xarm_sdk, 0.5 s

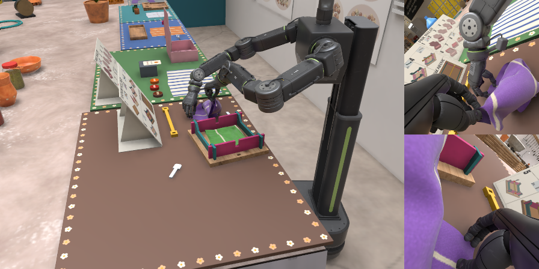R 630 -50 13, 0 0 -100, 39 92 0, 25, tips 13 20 104, 20 58 105, 5 58 105, -8 33 56, -18 33 50. L 523 49 150, 5 -4 -100, -82 57 -7, 0, tips 16 -39 103, 20 -51 105, 5 -39 105, -8 -36 47, -18 -35 43. Base. Camera 494 1516 851, 5 -85 -52, -100 -4 -2
right.set_servo_cartesian([630.4, -49.7, 12.6, 180.0, -0.1, 156.8])
right.set_gripper_position(264)
right.move_thumb(12.6, 20.4, 104.4)
right.move_index(20.2, 58.3, 105.4)
right.move_middle(5.2, 57.8, 105.1)
right.move_ring(-8.3, 33.5, 55.7)
right.move_little(-17.6, 33.1, 50.2)
left.set_servo_cartesian([522.7, 48.6, 149.7, -176.0, -0.2, -125.1])
left.set_gripper_position(0)
left.move_thumb(15.8, -39.5, 103.2)
left.move_index(19.9, -50.8, 104.5)
left.move_middle(4.8, -39.0, 105.1)
left.move_ring(-8.5, -35.8, 46.7)
left.move_little(-18.3, -34.7, 42.8)
base.move(0.0, 0.0, 0.0)

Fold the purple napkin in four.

right.set_servo_cartesian([630.1, -50.8, 9.6, 180.3, -0.1, 156.8])
right.set_gripper_position(107)
right.move_thumb(12.7, 27.3, 104.5)
right.move_index(20.4, 49.5, 105.6)
right.move_middle(5.2, 48.4, 105.1)
right.move_little(-17.8, 33.1, 49.9)
left.set_servo_cartesian([523.0, 48.5, 149.6, -176.1, -0.2, -125.1])
left.move_thumb(15.3, -58.0, 93.5)
left.move_index(18.6, -42.9, 101.5)
left.move_middle(3.9, -29.1, 99.0)
left.move_ring(-8.9, -35.3, 47.0)
left.move_little(-17.7, -34.0, 43.7)
base.move(-0.1, -0.1, 0.0)
